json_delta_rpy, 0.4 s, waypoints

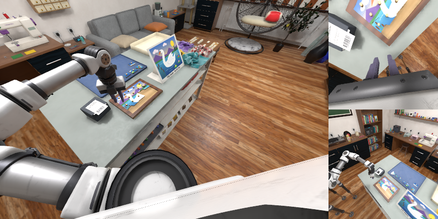R 669 135 188, 0 0 -100, 6 -100 0, 25. Base. Camera 242 -15 612, 59 -13 -80, -21 -98 0

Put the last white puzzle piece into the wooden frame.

{"arm": {"position": {"x": 0.1, "y": -0.1, "z": -0.1}}, "base": {"forward": 8.1, "left": -14.2, "turn_left": 0.9}}
